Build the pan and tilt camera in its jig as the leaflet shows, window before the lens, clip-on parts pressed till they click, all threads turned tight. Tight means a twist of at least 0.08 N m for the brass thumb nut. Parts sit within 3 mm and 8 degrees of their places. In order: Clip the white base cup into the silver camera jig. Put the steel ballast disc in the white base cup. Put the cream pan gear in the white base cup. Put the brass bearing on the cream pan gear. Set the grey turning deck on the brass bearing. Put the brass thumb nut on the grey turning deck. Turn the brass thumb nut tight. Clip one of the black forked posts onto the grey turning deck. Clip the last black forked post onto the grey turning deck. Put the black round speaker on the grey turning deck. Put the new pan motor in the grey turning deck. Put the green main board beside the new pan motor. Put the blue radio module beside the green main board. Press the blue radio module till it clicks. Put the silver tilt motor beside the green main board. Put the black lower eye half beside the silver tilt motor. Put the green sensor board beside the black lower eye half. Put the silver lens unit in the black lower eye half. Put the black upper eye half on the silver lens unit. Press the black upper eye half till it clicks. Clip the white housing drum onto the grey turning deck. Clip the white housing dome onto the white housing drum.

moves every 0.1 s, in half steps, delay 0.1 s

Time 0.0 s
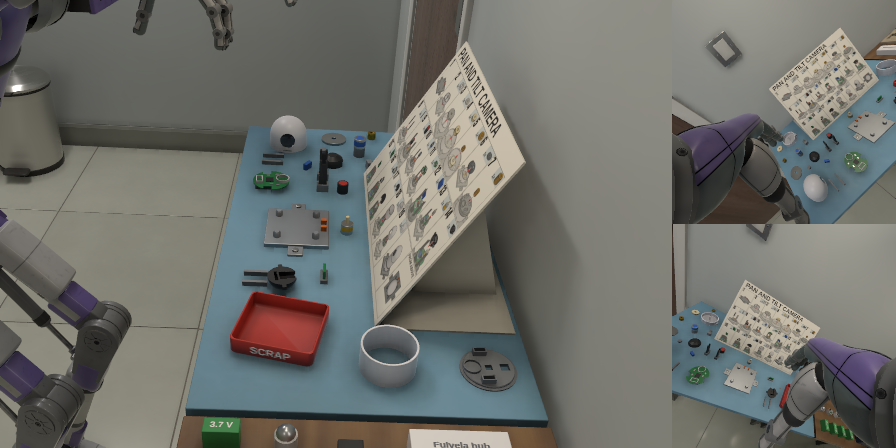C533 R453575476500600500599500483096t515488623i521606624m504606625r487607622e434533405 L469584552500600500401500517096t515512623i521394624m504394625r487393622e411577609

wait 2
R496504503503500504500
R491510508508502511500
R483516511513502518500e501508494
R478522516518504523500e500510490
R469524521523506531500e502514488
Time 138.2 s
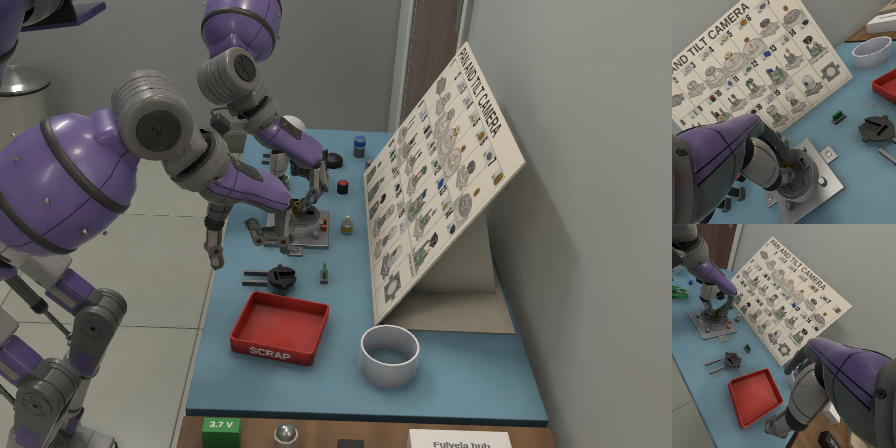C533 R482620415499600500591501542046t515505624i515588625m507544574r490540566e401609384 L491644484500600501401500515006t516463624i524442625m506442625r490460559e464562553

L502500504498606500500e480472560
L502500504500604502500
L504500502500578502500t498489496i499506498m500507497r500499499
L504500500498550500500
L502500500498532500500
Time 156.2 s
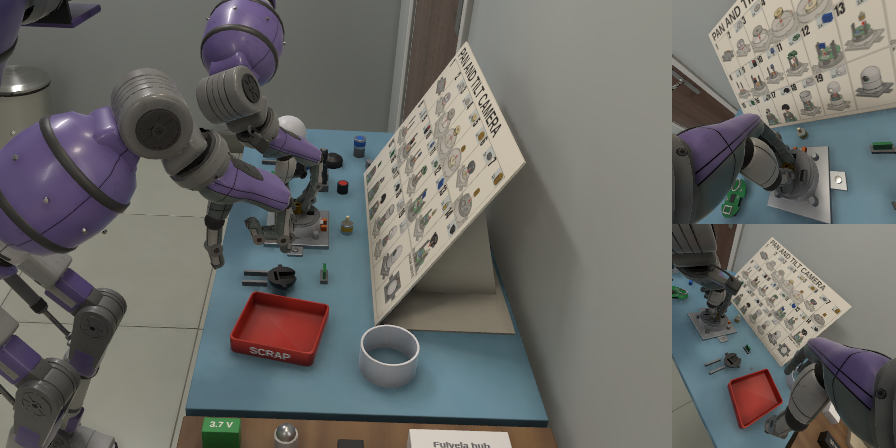C533 R482620415500600500591501542046t515505624i515588625m507544574r490540566e401609384 L491645484499600501411500454006t515463624i524443625m506442625r490460564e466571540

L500500502500612500500m499509496r500500497e490474592
Re500500500 L500500502500616500500e482476596
L502498504498606502500r500500497
L502498502498566500500
L502500500498526500500t501483493i498510496r500499497
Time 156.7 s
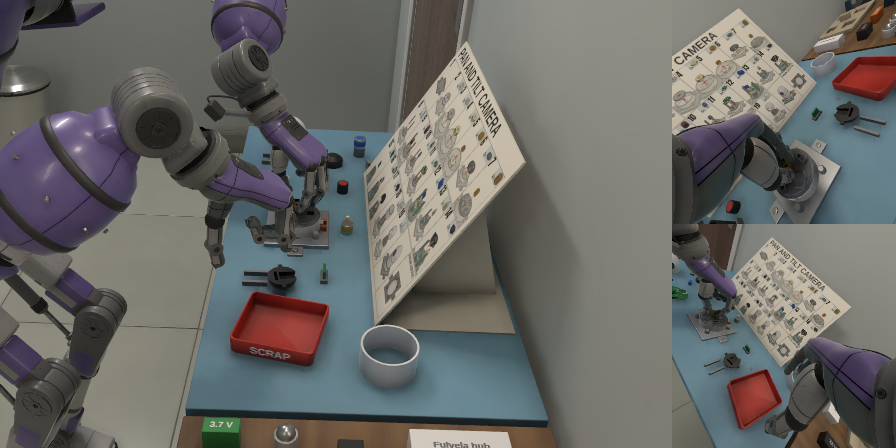C533 R482620416499600500591501542046t515505624i515588625m507544574r490540566e401609384 L491645484500600501413500549005t516463624i524443626m505443625r490460559e462565565

hold
Lt500488496i498507497m501505498r500499498
L500498500500500500500t500488496i498506498r500499499
L500498500500518500500r500499499
L500500500500540500500r500498499e494484514
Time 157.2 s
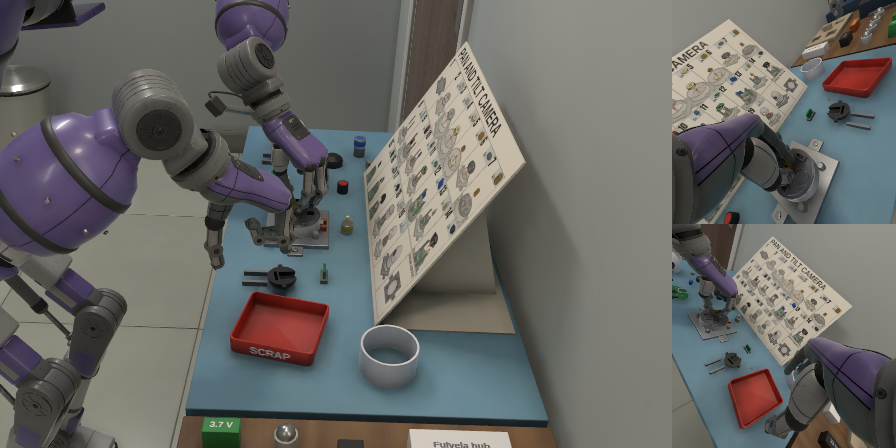C533 R482620415499600500591501542046t515505624i515588625m507544574r490540566e401609384 L491644484500600501417500555006t515464624i524443625m506442625r490458556e462565566

L500500502500554502500
Re498498498 L500500502500556502500t500486495i498507497e494480510
Re500500496 L500500502500556500500t500485495i498508497m499507497e496496510
L500500502500556500500t500483494i498509497e496506510
L502500502500556500500t500485495e500518510
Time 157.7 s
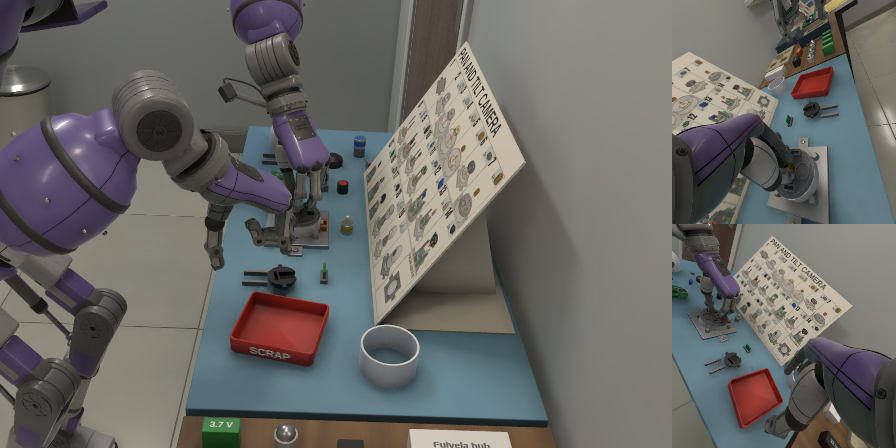C533 R482620415499600500591501542046t515505624i515588625m507544574r490540566e401609384 L491644484500600501452499588006t515463624i524442626m506442625r490456555e460562569

L502500500500556500500t500488496i498508497m500506497
L502500500500556500500t499487495
L502500500500558500500t498484494i498510496m500506497
L500500500500558500500t497482493i498511496
L500500500500558500500i498512496
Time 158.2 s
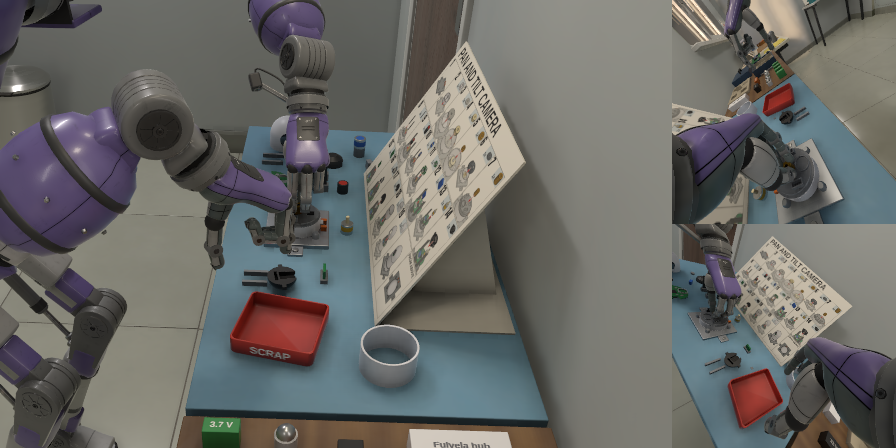C533 R482620416499600500591501542046t515505624i515588625m507544574r490540566e400609384 L492645485500600500495500600005t518463624i524442626m505444624r490456555e461571570

L500500500500558500500t495483494
L500500498500558500500e510522464
L498500498500556500500
L498500498502558500500
L498500498502558500500
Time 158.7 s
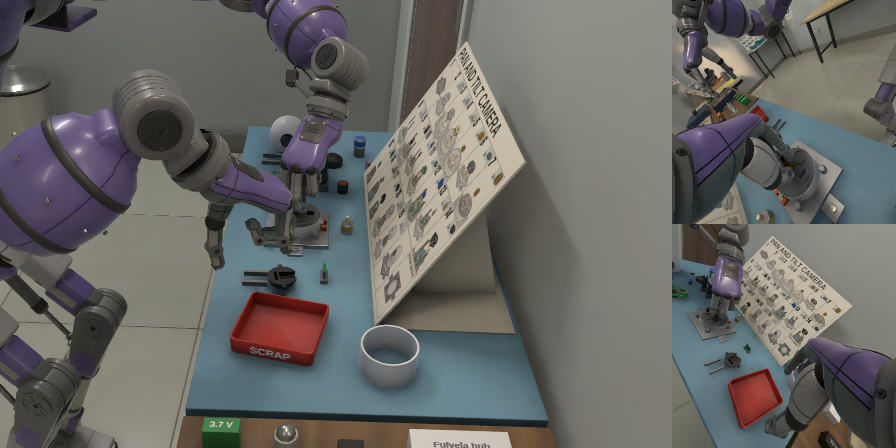C533 R482620416499600500591501542046t515505624i515588625m507544574r490540566e401609384 L493645485500600500547500588004t516462624i525441626m505446624r490456555e463580561

L496500498502556498500t497484493i497513495m501502499
L496500500500544498500
L496500500502530500500
L498500500500486500500t494483493m501500500
hold
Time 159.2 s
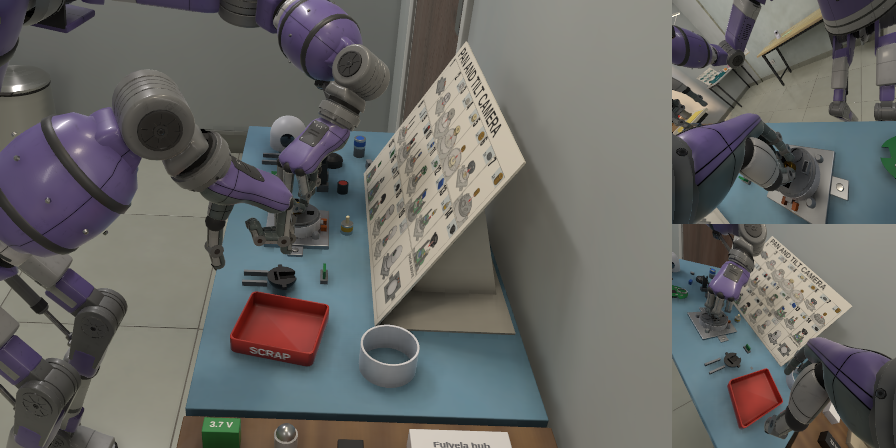C533 R482620415499600500591501542046t515505624i515588625m507544574r490540566e401609384 L493645484500600499568501573003t512462624i525442626m506447623r490456555e465583553

Lt501483494i496514495
L498500502
Lt506485495i496515494m500502499
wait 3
Lt507484495m500501500
hold
Lt508484495
hold
hold
L500500502502500500500t509484494i497516494
hold
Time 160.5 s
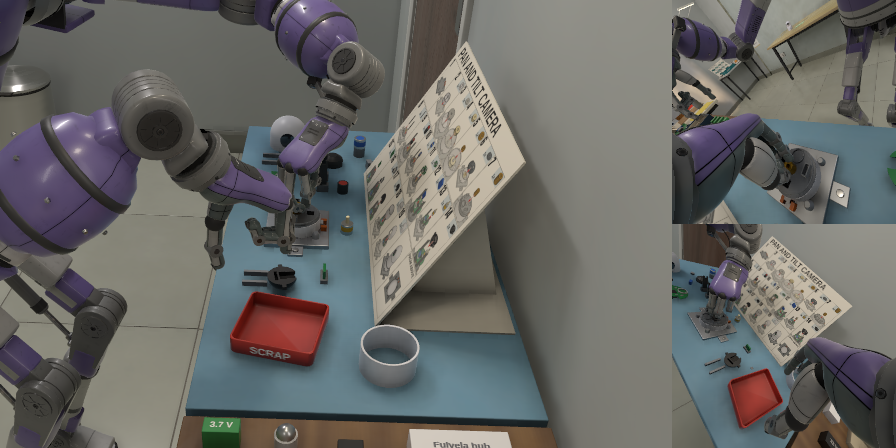C533 R482620415499600500591501542046t515505624i515588625m507544574r490540566e401609384 L493644484501600498564501577002t510461624i524441626m506447624r490456555e464583555

hold
hold
Lt510484494i497517493
hold
hold
hold
hold
Lt511484494
hold
hold
hold
Lt512484494
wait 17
Lt512483493m499500500
hold
hold
hold
hold
L498496502t509488496i498512496
L498490502t503497499i499503499
L498478502t500501500i500499500m500499500
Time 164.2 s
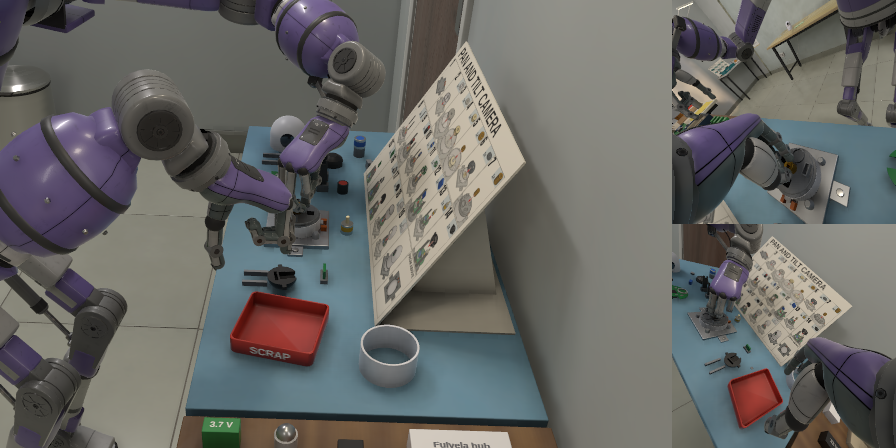C533 R482620415499600500591501542046t515505624i515588625m507544574r490540566e401609384 L493644484500600499564501577003t513461623i525440626m505446624r490456555e464582555

L498466502t499502500i499499500m500498500e502476504
L500466502t499505500i500496500m500496500r500501502
L500476500t501506501i500496500m500494501r500501505
L500486500t502505501i500498499m501495501r500501505
Lr500501505
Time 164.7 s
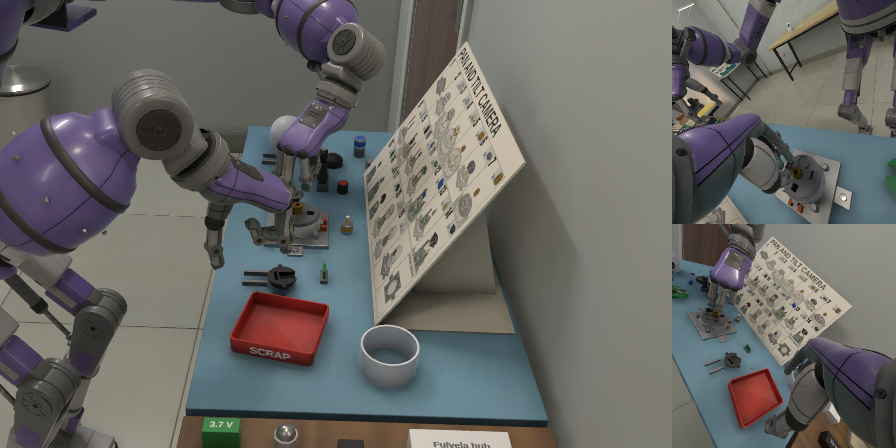C533 R482620415499600500591501542046t515505624i515588625m507544574r490540566e401609384 L492637484501600499564500577011t513465624i524438626m505441625r490458559e464579556

Lm501498500r500501505
Lt501501500m500499500r500502504
Lr500501503
Lt500505501i499494502m500503498
Lt500518503i498480503m499514486
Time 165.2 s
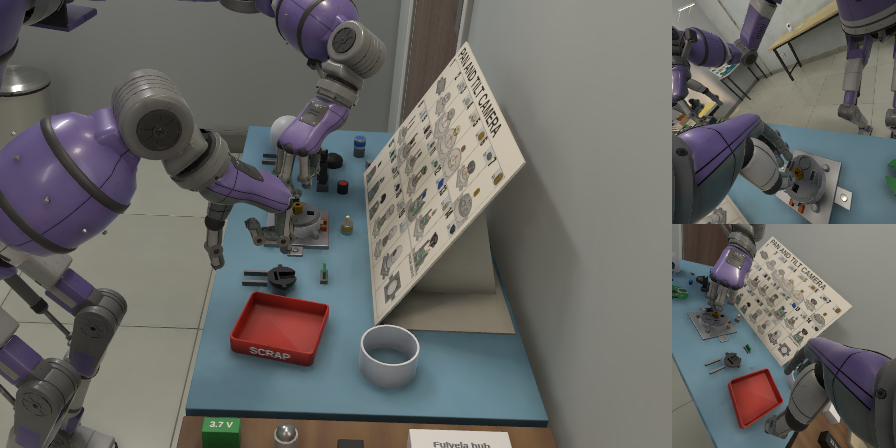C533 R482620415499600500591501542046t515505624i515588625m507544574r490540566e401609384 L492637484501600499564500577015t515468624i524437625m506439625r490460565e464578556

Lt500533501i495467500m499518468
Lt500537498i495466497m500511460
Lt501527496i494477496m501502469
Li496490497m501500484
Lt500505499m500501493
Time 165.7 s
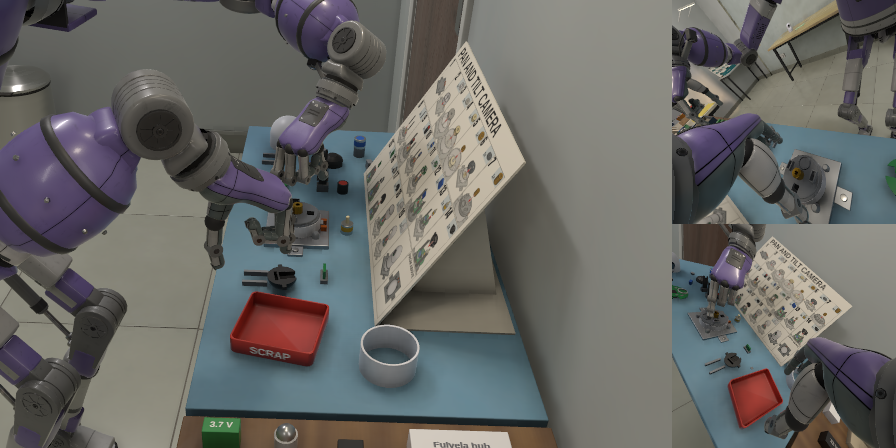C533 R482620415499600500591501542046t515505624i515588625m507544574r490540566e401609384 L492637484501600499564500577071t515511623i516395624m506456578r490459566e464578556

hold
Lt499497501i499507502m500500498
L502492502t500492502i500513502
L504484508500496500500t500487501i500515501
L506482522500486500500t500488500i500511499
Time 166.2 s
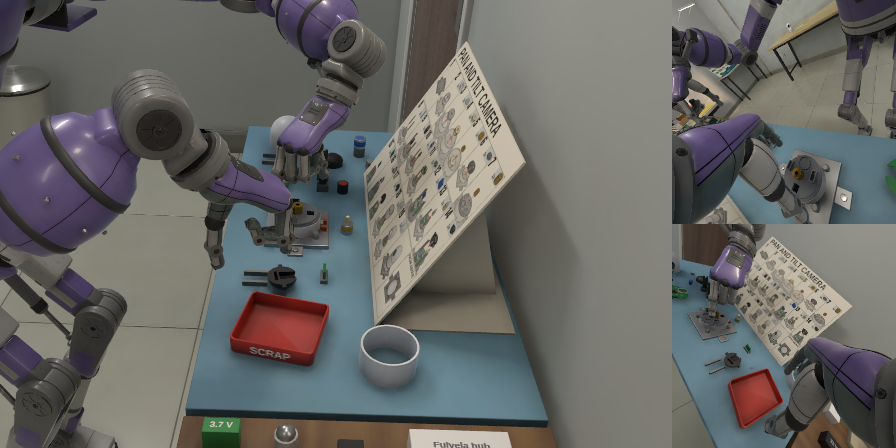C533 R482620415499600500591501542046t515505624i515588625m507544574r490540566e401609384 L493636485501600499564500577061t515507625i515405626m506456574r490459566e464578556

L510490534500478500500t500490499i500510499
L512496544500472500500t500490500i500512500
L514500552500468500500t500487500i500514500e486490556
L516500554500468502500t500487500i500512500
L516500554500466502500t500489500i500511500
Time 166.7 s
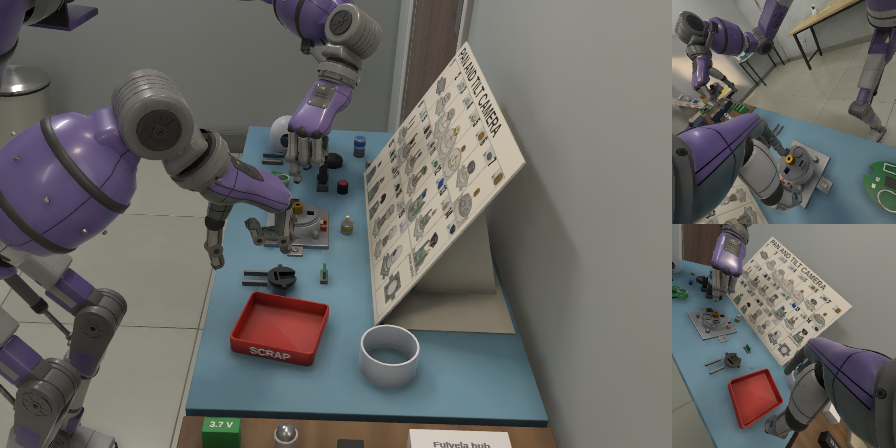C533 R482620415499600500591501542046t515505624i515588625m507544574r490540566e401609384 L496634495501600500545500589032t515487624i515425625m506456574r490459566e462576567

L514500554500466500500t500491500i500510500
L516500556500464500500t500491500i500504500
L516500554500466500500i500501500
L516500552500468500500t500497499i500506499e474492546
L514500548500472500500t500499500i500502500e476492540
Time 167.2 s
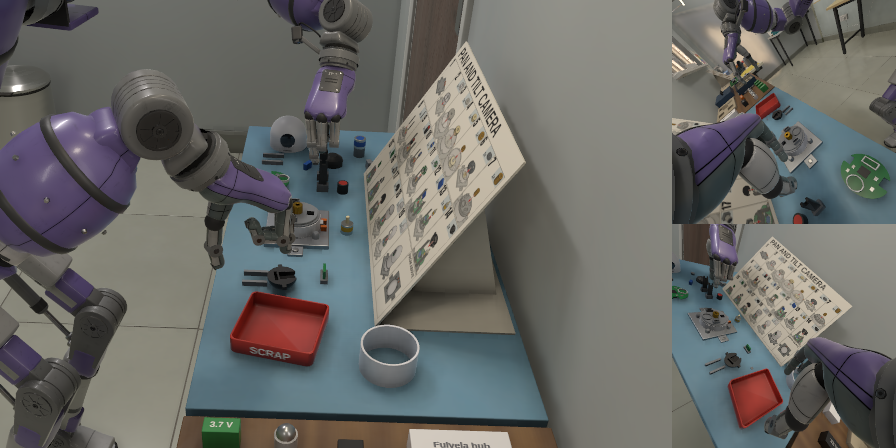C533 R482620415499600500591501542046t515505624i515588625m507544574r490540566e401609384 L499634509500600500516500599014t515474624i516434625m506457574r490459566e455575581

L510502538500476500500i499500500e480496532
L508506526500484500500t501492499i501505499m500500499r500500499e486498520
L504512516500490500500t500499500i499500500m500500501r500500501
L502514508t500498500i500502500m500500501r500500501
L500514502t500492498i501507498m500500498r500500498
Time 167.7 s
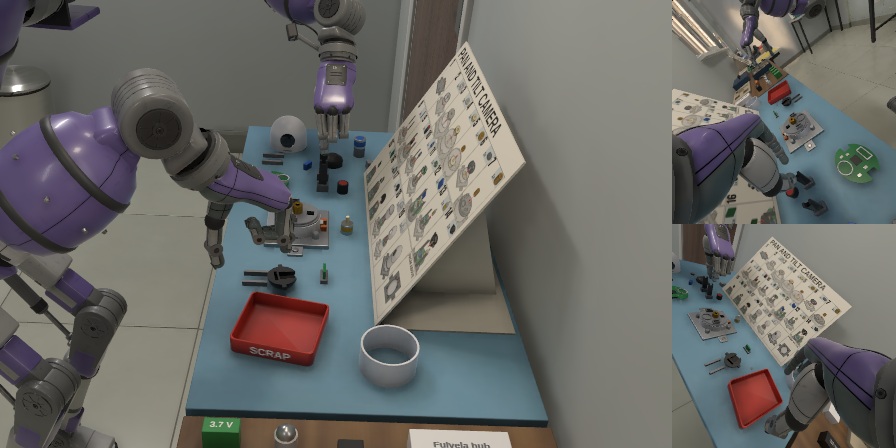C533 R482620415499600500591501542046t515505624i515588625m507544574r490540566e401609384 L501636517500600500500500600008t516471624i515438625m506457575r490459566e451574589

L502508500t499500500i500498500m500500499r500501500
hold
L500500500m500500501r500500501
Lm500500501
hold
hold
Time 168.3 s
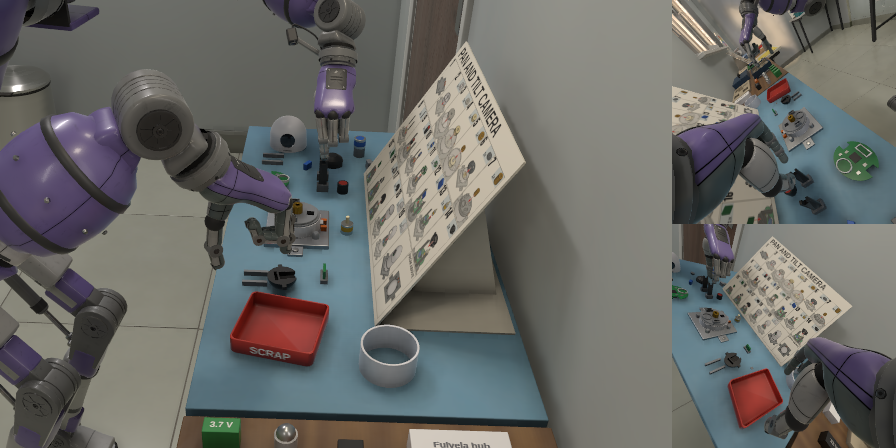C533 R482620415499600500591501542046t515505624i515588625m507544574r490540566e401609384 L502637517500600500500500600009t515470624i516437625m506456574r490460566e451575589

L498510500500498500500
L498520500
L498528500500498502500
L500526498
L500524498
L500518500
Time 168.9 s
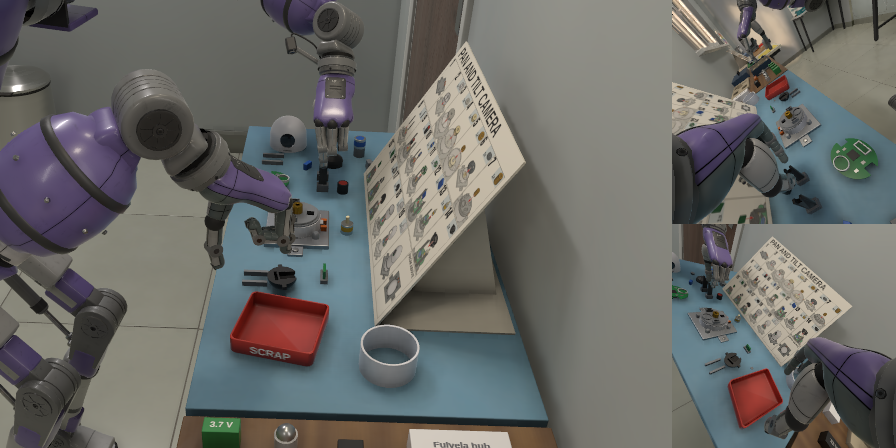C533 R482620415499600500591501542046t515505624i515588625m507544574r490540566e401609384 L501642516499600500498500600009t515470624i516437625m506456574r490460566e451578588

L500512500
L500508500
hold
hold
hold
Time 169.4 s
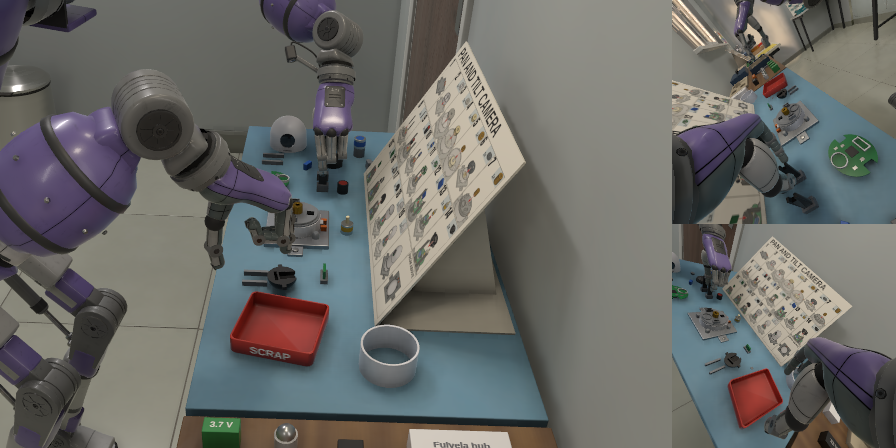C533 R482620415499600500591501542046t515505624i515588625m507544574r490540566e401609384 L501645516499600500498500600009t515470624i516437625m506456574r490460566e451579588

Lt500495500i500503500
hold
hold
Lt500497500i500503500
Lt500497500
Lt500497500i500503500
